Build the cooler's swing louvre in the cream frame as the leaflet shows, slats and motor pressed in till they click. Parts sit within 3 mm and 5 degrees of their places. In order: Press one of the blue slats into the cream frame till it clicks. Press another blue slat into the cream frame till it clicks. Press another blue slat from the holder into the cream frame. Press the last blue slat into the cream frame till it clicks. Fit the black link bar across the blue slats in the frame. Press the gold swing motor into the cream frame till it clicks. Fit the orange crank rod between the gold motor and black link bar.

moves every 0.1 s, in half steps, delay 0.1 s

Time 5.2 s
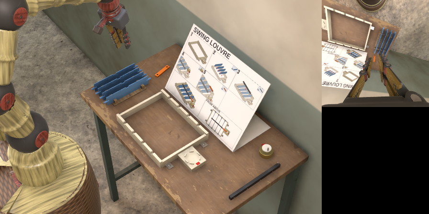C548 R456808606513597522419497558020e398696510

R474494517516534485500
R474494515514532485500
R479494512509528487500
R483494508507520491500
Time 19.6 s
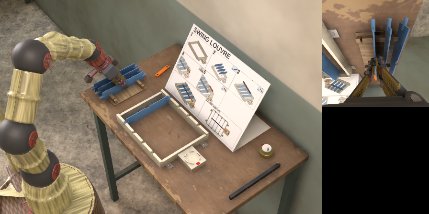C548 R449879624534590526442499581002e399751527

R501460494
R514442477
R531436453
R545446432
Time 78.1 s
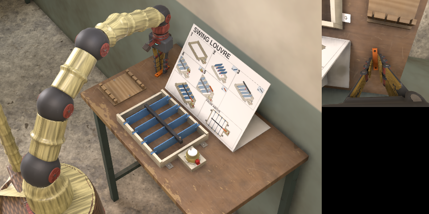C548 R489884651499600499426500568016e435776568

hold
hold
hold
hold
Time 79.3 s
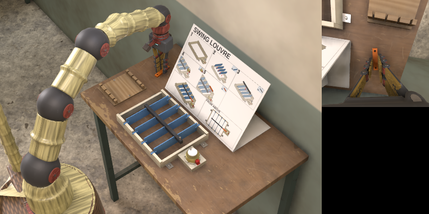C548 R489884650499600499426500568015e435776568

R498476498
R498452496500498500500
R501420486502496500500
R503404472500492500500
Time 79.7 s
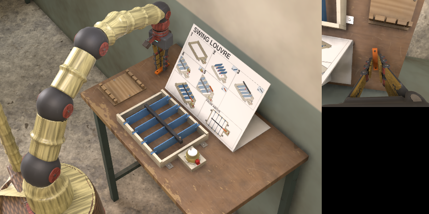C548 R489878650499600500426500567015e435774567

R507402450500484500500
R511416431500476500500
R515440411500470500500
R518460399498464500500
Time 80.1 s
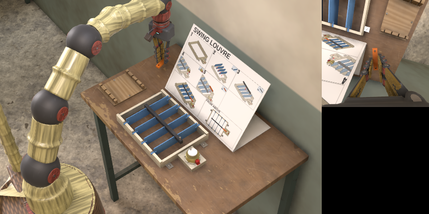C548 R491859639499600501417499556015e432764557

R521480392498462500500
R519490391498462500500
R519496391498462500500
R519496391498462500500
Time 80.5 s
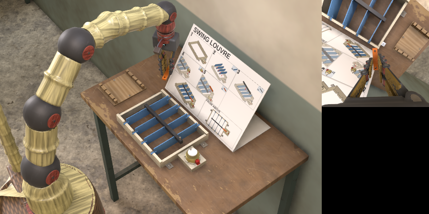C548 R495856617499600501405499531015e429755542

R519498391498462500500
R519498391498462498500
R519498391498462500500
R519498391498462500500
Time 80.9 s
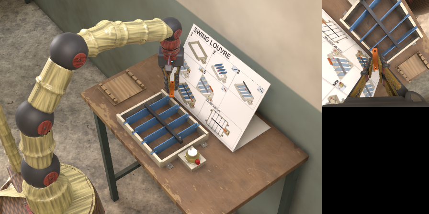C548 R499856594499600501400499503015e426749530

R521498392498462500500
R519498391498462500500
R519498391498462500500
R519498391498462500500
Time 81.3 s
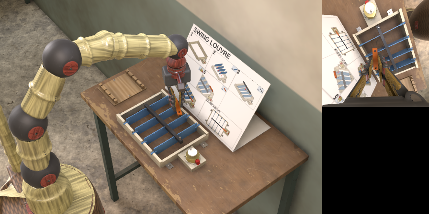C548 R503856574499600501402499479015e423746520

R519502391498462500500
R519508393498462500500
R518520405498468500500
R514528425498474500500
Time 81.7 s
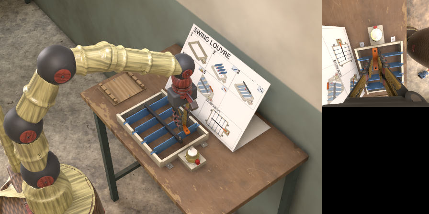C548 R508857549498600501414499450015e421744512

R509530455498484498500
R504526480498492498500
R501514494
R498504498500500500500
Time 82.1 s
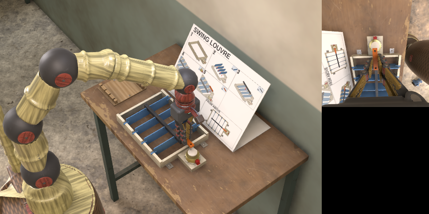C548 R509864541499600500419499441015e422745509

hold
hold
hold
R498502500
R496506500500502500500
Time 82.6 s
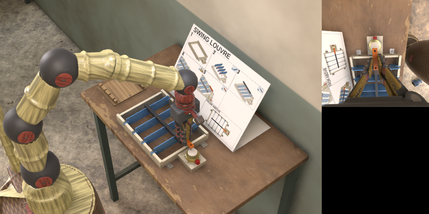C548 R509864541499600500419499441015e422745509

R496508500
R498506500
R498506498
R498506498
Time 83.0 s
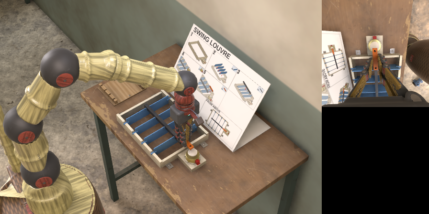C548 R509866541499600500419499442015e423746510

R498506498
R498506498
R498506498
R498506498
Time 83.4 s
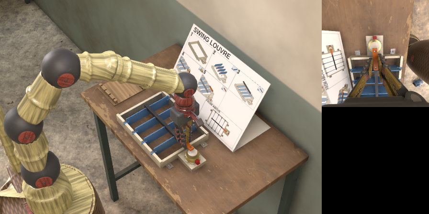C548 R509868541499600500419499442015e424746510

hold
hold
hold
R498498498500500500517
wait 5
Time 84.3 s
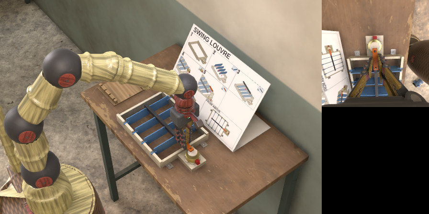C548 R509869541499600500419499442015e424746510

hold
hold
hold
R500496500
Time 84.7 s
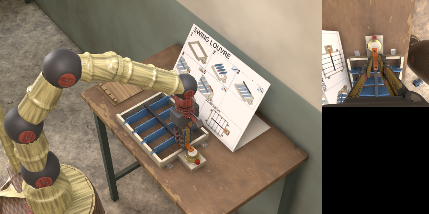C548 R509869541499600500419499442025e424746510

hold
hold
R498488498
R498470498
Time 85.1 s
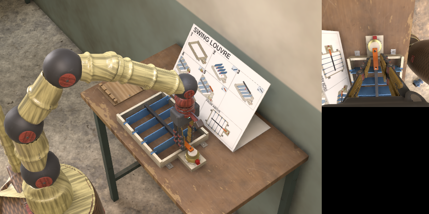C548 R509869541499600500419499442032e424746510

R494444497502502498518
R488418495505506494500
R481412492509510487500
R471428487514516481500
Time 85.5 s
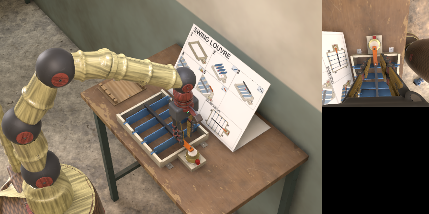C548 R508862541500600501418500443032e418743508

R465452486514520477500
R465474486514522477500
R467486489515522475500
R469490487515522475500
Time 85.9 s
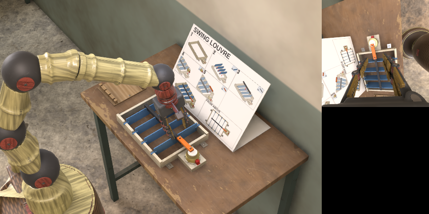C548 R501848538517598510412520456050e398740500

R469492487512520477500
R471492489510516479500
R479494492508512485500
R485496492503510490500
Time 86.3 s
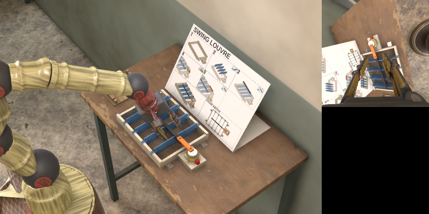C548 R495847536536592515412539472050e380741494

R492496495501506494500
hold
hold
hold
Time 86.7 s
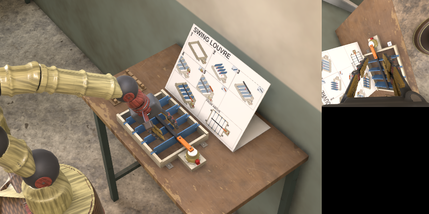C548 R493847536542590515414544477050e375741492

hold
hold
hold
hold
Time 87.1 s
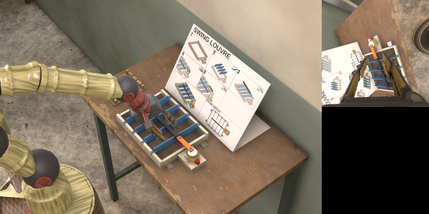C548 R493846536542590515413544476050e375741492

hold
hold
hold
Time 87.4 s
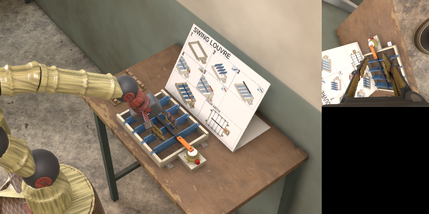C548 R493846536542590515413544476050e375741492

R498498498
done
